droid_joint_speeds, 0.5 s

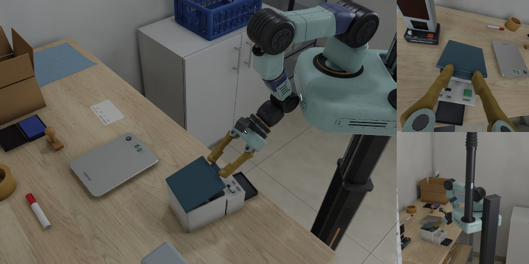R joints -30 75 135 -2 -81 -1, 330 166 146, 65 42 -63, 54 -84 0, 39. Torso joints 989. Camera 344 747 796, 5 -73 -68, -100 -7 1

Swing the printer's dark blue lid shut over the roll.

[0.01, 0.17, -0.09, -0.01, -0.10, 0.00, 0.69, 0.000]
